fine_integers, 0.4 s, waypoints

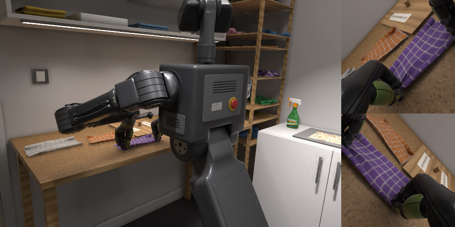R 470 -147 21, 0 0 -100, 97 26 0, 0, tips 14 44 124, 21 51 126, 2 49 125, -13 47 122, -28 48 110. L 467 42 21, 0 0 -100, -97 24 0, 0, tips 13 -44 124, 17 -57 126, 4 -52 125, -13 -48 122, -28 -50 110. Base. Camera -551 645 453, 74 -64 -22, -65 -76 3
47028,-14747,2113,19152,24870,29,0,1391,4406,12397,2094,5106,12586,188,4872,12480,-1275,4670,12178,-2800,4845,10965,46733,4163,2051,19400,-24705,27,0,1315,-4379,12397,1699,-5690,12561,357,-5240,12544,-1289,-4787,12169,-2799,-5016,10955,0,0,0

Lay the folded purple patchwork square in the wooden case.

51675,-17007,15432,17920,25539,269,0,1922,7729,10597,1920,2959,11597,460,3912,11980,-1275,4664,12178,-2791,4842,10965,49686,2076,15180,20695,-23854,45,0,2003,-7664,10564,1948,-3691,11694,474,-4182,12046,-1286,-4724,12164,-2801,-5021,10955,2,2,-1
